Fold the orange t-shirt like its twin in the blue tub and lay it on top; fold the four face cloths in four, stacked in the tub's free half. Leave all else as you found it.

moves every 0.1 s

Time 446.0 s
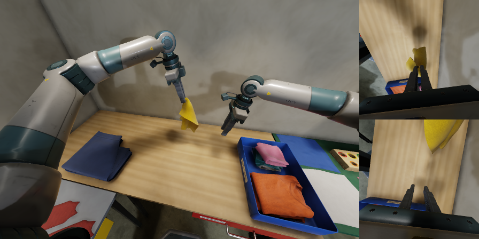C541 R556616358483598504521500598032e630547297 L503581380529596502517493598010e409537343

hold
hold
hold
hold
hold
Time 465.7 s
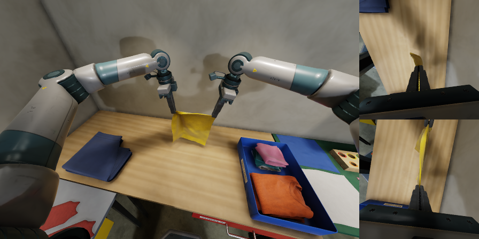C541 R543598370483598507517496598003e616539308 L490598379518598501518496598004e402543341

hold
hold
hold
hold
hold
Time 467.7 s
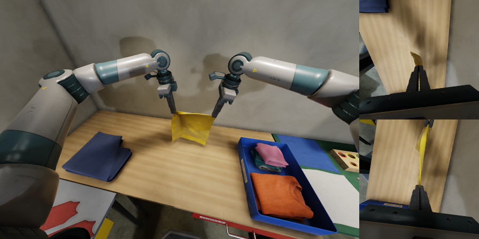C541 R543598370483598507517496598003e616539308 L490598379518598501518496598004e402543341

hold
R500501499501501498500 L500501499502505501500
R501502499501501495500 L500502499504511502500
R501505498502501493500 L499505498505516503500
R500506498502501493500 L499507498506518503500
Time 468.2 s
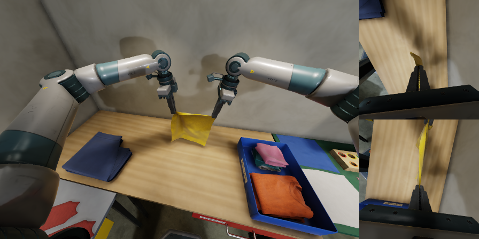C541 R543599370488599508518494598003e615538308 L490599379516599502529493595004e402544341

R500508498502500493500 L499509498506518504500
R500509499502500492500 L500509499507518504500
R501508499502501492500 L500507499507519504500
R501505499502501492500 L500505499506518503500
L499502499505513502500
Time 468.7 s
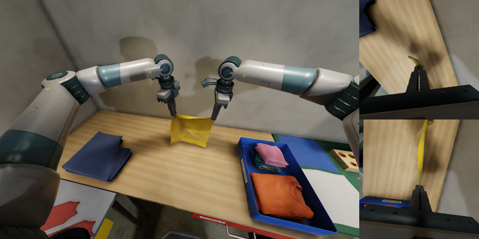C541 R543602370498599510518490598003e612537310 L490602379512599508552487584004e403545342

R500501498
hold
hold
hold
R501499499
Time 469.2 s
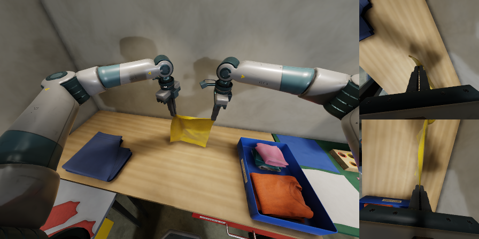C541 R543603370500599511518489598003e611537311 L490603379512599509555486582004e403545341

hold
hold
hold
hold
hold
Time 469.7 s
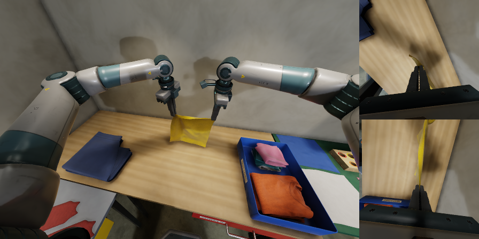C541 R543603370500599511518489598003e611537311 L490603379512599509555486582004e403545341

hold
hold
hold
hold
hold
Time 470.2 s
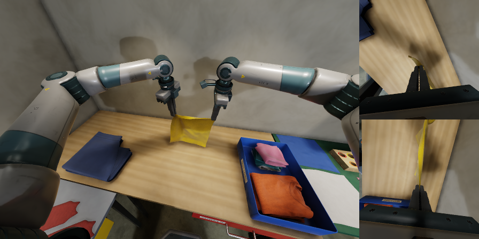C541 R543603370500599511518489598003e611537311 L490603379512599509555486582004e403545341

hold
hold
hold
hold
hold
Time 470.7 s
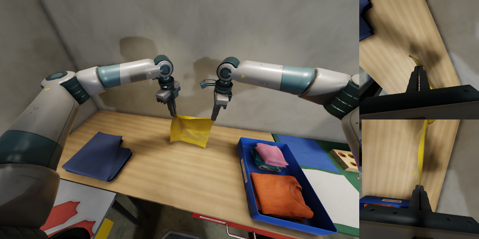C541 R543603370500599511518489598003e611537311 L490603379512599509555486582004e403545341

hold
hold
hold
hold
R500509494504500499500 L499509494504501500500
R499518489508500498500 L498518488507500499500
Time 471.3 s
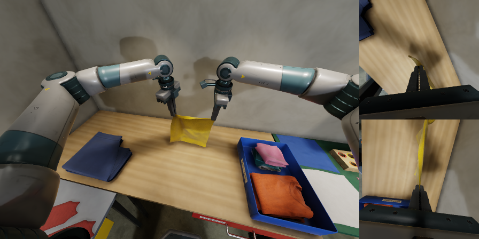C541 R543603370500599511518489598003e611537311 L490603379512599509555485582004e402545341

R497521480509500498500 L497521480509499499500
R496517474508500498500 L496517474508498498500e484508494
R495512470507500499500 L495512470507498498500e483504493
R495510468506500499500 L495510468505498498500
R496512469 L495512469503497498500
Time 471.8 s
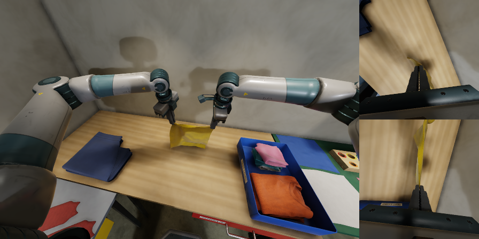C541 R541610361502597523517477596003e616540308 L488610370514597520553475581004e395548339

R496514471 L495514471501495499500
R496518474e504509499 L496518473500494499500
R496521475e502509500 L496521475499494499500
R496523476 L496523476499494499500
R497523477 L496523477499494499500
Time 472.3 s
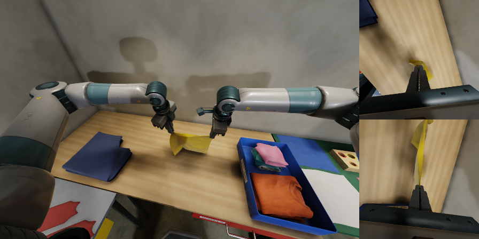C541 R539618350502597524517476596003e618543307 L486618360514596522546474585004e392552338

R497523477 L496523477498494498500
R497522478499500501500 L497522478498494498500
R497521479499500502500 L497521479497494498500
R497520479499499503500 L497520479497494498500
R497520479498499503500 L497519479497494498500
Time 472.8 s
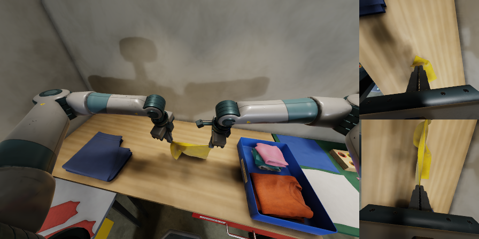C541 R538627342501597523517477596003e619549307 L485627351515597520539475589004e390559336

R496520477498499503500 L496519477497494498500
R496520473497500503500 L495519473495493498500
R495520468496499504500 L494520468494492498500
R495517468495499505500e509516493 L495517468492492498500
R495514471495499505500e510512493 L496514471492492499500
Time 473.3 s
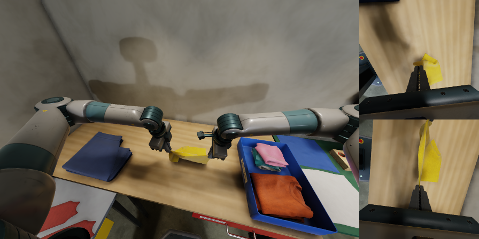C541 R536635332496598519517482597003e622556305 L483635341516597515529480594004e388565335

R497508480496500504500 L497508480494494499500
hold
R499501495 L499501495
hold
hold
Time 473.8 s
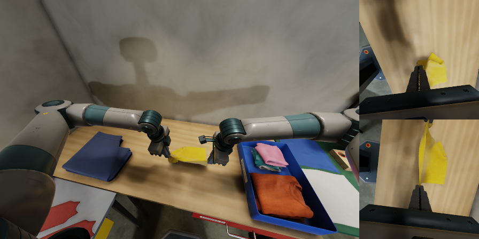C541 R535637327492598516518486597003e623557304 L482637336516598511524485596004e387567334

hold
R501496499498500500500 L500496500499501501500
R501492501496500500500 L500492501497503501500
R501486503495500500500 L501486503495504502500e503487504
R501480505494500500500 L501480505494504502500e506481505
R501474507494500499500 L502474507494504502500
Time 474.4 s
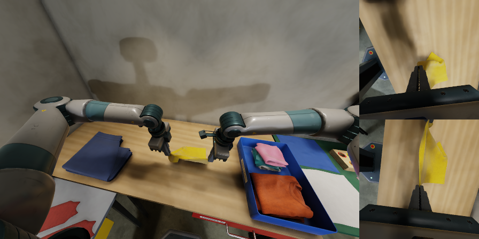C541 R535633328492599510518491598003e623555304 L482633337515599506528490595004e388564335

R502471508493500499500 L502471508495505502500
R501469509493500499500 L502469509495505502500
R502469509493500499500 L502469508495505502500
R501470508493500499500 L502469508495505502500
R502470507494500499500 L502470507495506502500
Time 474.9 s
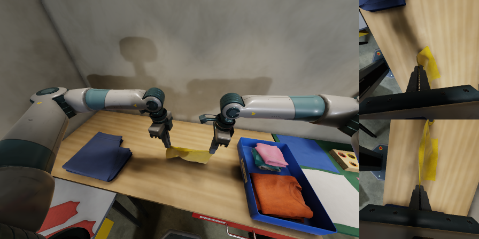C541 R536621332493600501518501598003e621547305 L483621341512599498535498594004e390556336

R502470506494500499500 L502470507494507502500
R502469507494500499500 L501469507494508502500
R501469507493500499500 L501470507494508502500
R501471506493500499500 L501471506495508502500
R501471505492499499500e490485505 L501472505494507502500
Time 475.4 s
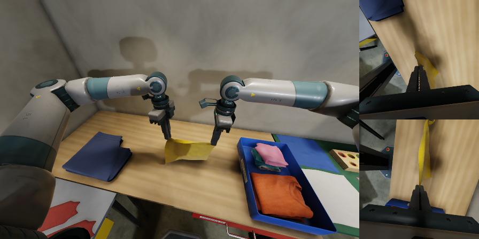C541 R537610335494599492518509598003e618541306 L484610344509599489544506589004e394550338

R501472504492499499500e489484505 L501472505493507501500
R501475503491500500500 L501475504492507501500
R501480502491500500500 L500479502492508501500
R501487501 L500486501494506500500
hold
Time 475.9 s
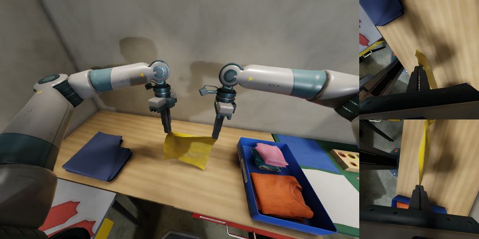C541 R537601337494598481517520596003e615536308 L484601346507597479552515584004e397547340

L500497499
hold
hold
hold
hold
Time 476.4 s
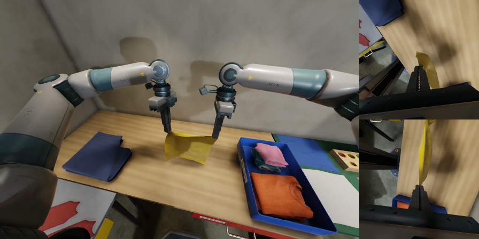C541 R537601337494598480517520596003e615536308 L484601346507597478553515584004e398547340

hold
hold
hold
hold
hold
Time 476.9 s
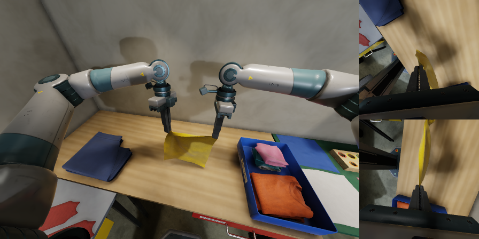C541 R537601337494598480517520596003e615536308 L484601346507597478553515584004e398547340

hold
hold
hold
hold
hold
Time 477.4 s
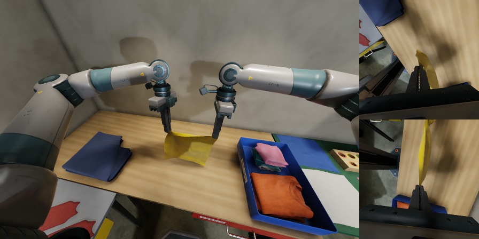C541 R537601337494598480517520596003e615536308 L484601346507597478553515584004e398547340

hold
hold
hold
hold
hold
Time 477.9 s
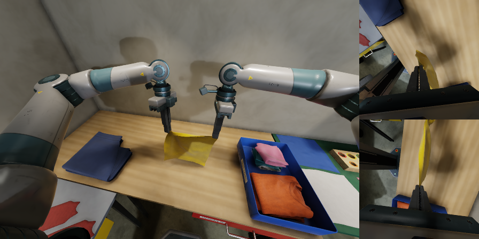C541 R537601337494598480517520596003e615536308 L484601346507597478553515584004e398547340

hold
hold
hold
hold
R500503500498500500500 L500503500499499501500
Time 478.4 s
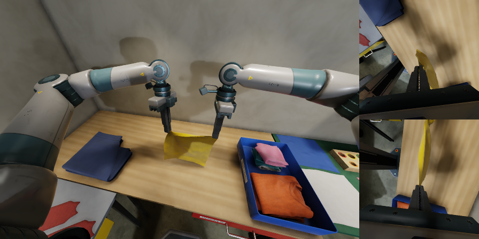C541 R537601337494598480517520596003e615536308 L484601346507597478553515584004e398547340

R501508502 L500508501498498501500
R501514505497500500500 L501514504497498502500
R502518508497500500500 L502517508497497502500
R503517514497500500500 L503517514497497502500e509509504
R504514519497500500500 L503514520497497501500e512507505
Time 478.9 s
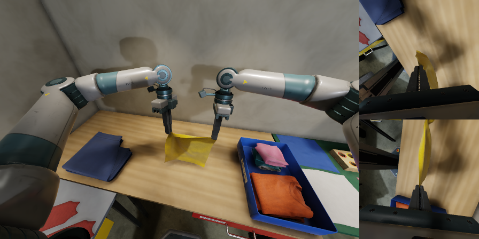C541 R538607340494597476517524595003e613540310 L484607349506596474549520585004e400550341

R505511525497500501500e491506506 L504511526497497501500e515505506
R505511529e485510510 L505511530497497501500
R505513530499500500500e486514509 L505514530499497502500
R505516529e484515510 L505516529500497502500
R505520527 L505520527501496501500
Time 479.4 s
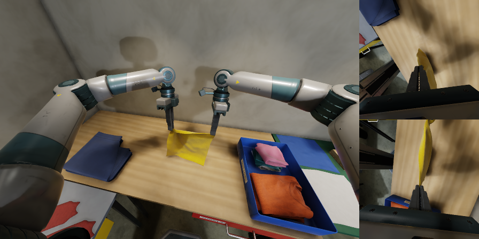C541 R539612352493596473517527595003e609544313 L486613361505596471545524586004e406552343

R505523525 L504523525501496501500
R505524524502500500500 L504524524502496501500
R505524524 L504524524502496501500
R504524523503500500500 L504523523502496501500
R504523523503500500500 L504522523503496501500
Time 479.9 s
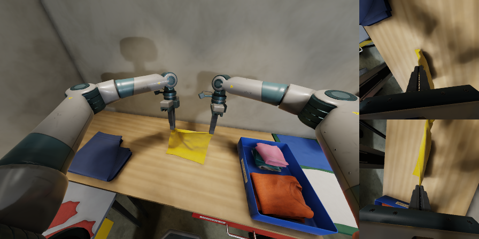C541 R541622362493597475517526595003e604549316 L488622371506596473540523589004e411556344

R504522522504500501500 L504521523503496501500
R504521522504501501500 L504521522504496501500
R504519521504501502500 L504520521503496500500
R504518522504501501500 L504519521504496500500
R505518523504500501500 L504517523504495500500
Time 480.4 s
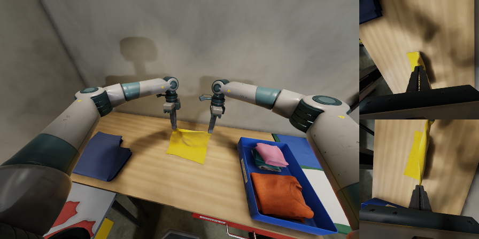C541 R543630371492597479517522596003e601555317 L490630380506597477535520592004e416560345

R505516525505500500500 L504516525504495500500
R505515526505500500500 L504515526504495500500
R505514526505500500500 L505514526504496500500
R504512522505500500500 L504511523505496501500
R503508517505500500500 L503508518505496500500
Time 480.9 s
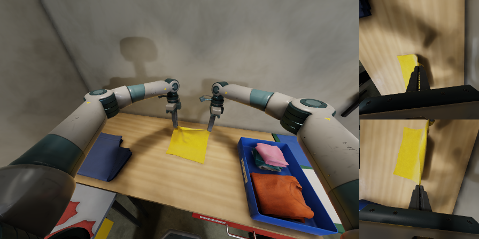C541 R545636381491598485517516597003e596558319 L492636390507598482530515594004e422563346

R502504510
L500501504
hold
hold
hold
R498500495505502500500 L499499498504501500500
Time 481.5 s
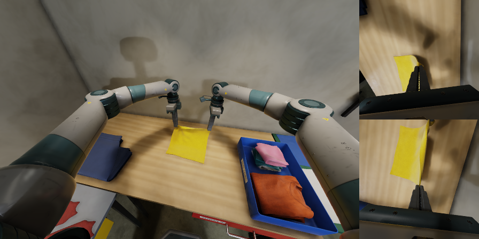C541 R545637383491599487517514598003e596559319 L492637392508598485528513595004e423563346

R496499489509503499500 L498499496509503499500
R493499480512505499500 L495499493512504499500
R489497471513505499500 L493498489513505498500
R487498466513505499500 L492498486513505498500
R487499465513505499500 L492499484513505498500
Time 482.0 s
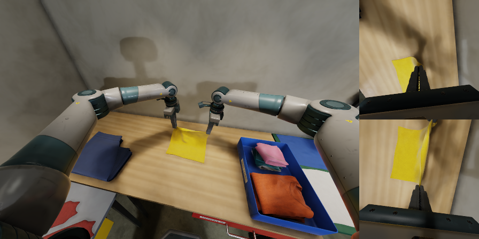C541 R542637375493600505523497597003e606557314 L490637390509600500533497594004e413562344

R488501466512504499500 L492501481513504497500e469499491
R490503468512503498500 L492503478512503497500e469499490
R492505470511503497500 L492506475511503497500
R492509472511502497500 L492508472511503497500
R493511474511502497500 L492511472511502497500
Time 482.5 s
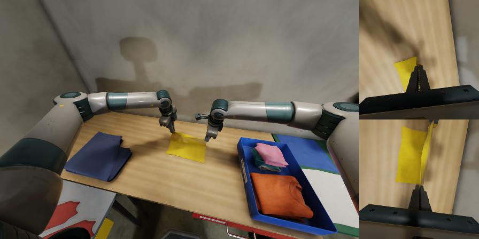C541 R538640363497598521527480594003e613556311 L487640381513598516537480591004e400563340

R493513475511502497500e501507499 L492512472511502497500
R493514476510502497500 L493513474510501497500
R494514477510501497500 L493514476510501497500
R494516478510500497500 L494516478510501497500
R494517479510500497500 L495518479510501497500
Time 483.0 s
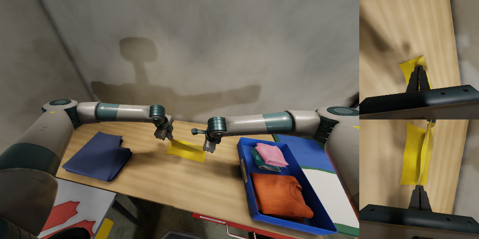C541 R535646354502594535527466590003e614560310 L484646372518594530537466586004e390568336

R495519481510500497500 L495519481510500497500
R495521483510500497500 L496521483510500497500
R496525485510500497500 L496525485510500497500
R496529486510500497500 L496529486510500497500
R497529489510500497500 L497529489510500497500
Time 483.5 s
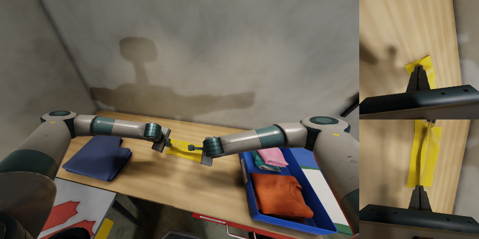C541 R533656348506588547526453585003e611570311 L482656366521588542536453581004e385577331

R498526491509500498500e491527499 L499525491509500497500
R499517494507500499500 L500516495
L500508496504500498500
L500502498502500499500
hold
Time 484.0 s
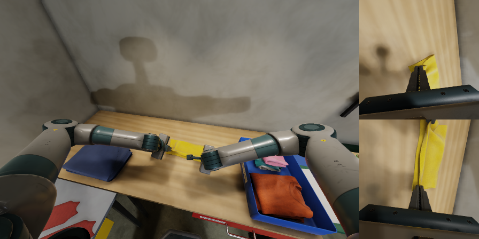C541 R533662347507584553525447581003e608577311 L482662364524584548534446577004e383584327

hold
hold
R500499499500500500510 L500499499500500500510
R500500499500500500506 L500500499500500500505
hold
hold
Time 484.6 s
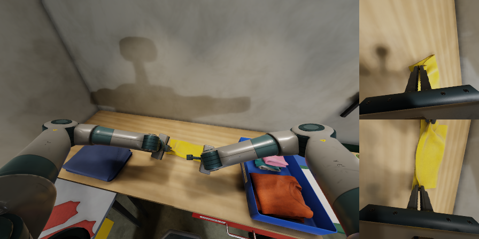C541 R533662347507584553525447581007e608577311 L481662364524584548534447577007e383585327

hold
hold
R501499498500500500509 L500499499500500500509
R500499497 L500499498
R499498494498500500508 L499498494499500501508
R497497490496500501500 L498496490496500502500
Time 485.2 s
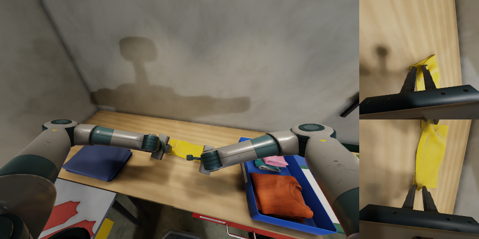C541 R533662346507585552525448582022e608577311 L481662363524585547534447578022e383585327

R496494485493500502500 L496494485493500503500
R495492482489500503500 L495491481489500503500
R495489480487500504500 L495489480487500504500e503480508
R495487481485500505500 L495486481485500504500
R497482484485500505500 L495482485485500505500
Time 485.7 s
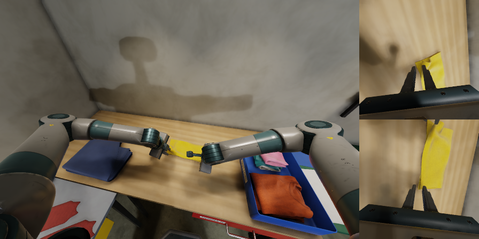C541 R531658339503592539527462588022e610574311 L479658357519592534537461585022e383579329

R500475488484500505500 L495475489484500505500
R502470491484500505503e511470498 L495470493483500505503
R503469492483500505500 L495469495483500505500
R503475494486500504500 L496474496486500504500
R502483496491500503500 L498484496491500503500
